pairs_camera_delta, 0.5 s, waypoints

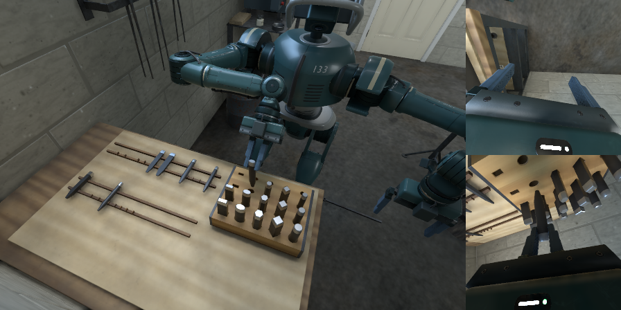R 53 26 629, -27 96 7, 89 28 -35, 20. L 439 168 599, -1 67 74, 85 40 -35, 110. Base. Camera 664, 1 -67 -74

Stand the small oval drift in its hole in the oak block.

R: position x=+6 y=+10 z=+5 rotation rx=+1.8 ry=-6.8 rz=-0.8 grip=-19 | L: position x=+1 y=-1 z=+1 | base forward=+0 left=+0 turn_left=+0.0
